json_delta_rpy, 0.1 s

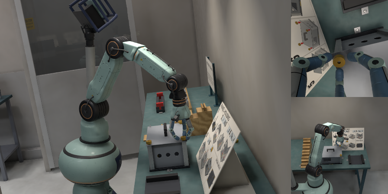R 416 -263 1013, 0 1 -100, -71 70 1, 35, tips 0 -25 146, 23 13 147, -22 13 146. Base. Camera 393 -1929 1636, -7 97 -24, 99 4 -13

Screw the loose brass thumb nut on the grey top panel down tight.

{"arm": {"grip": 0.18}}
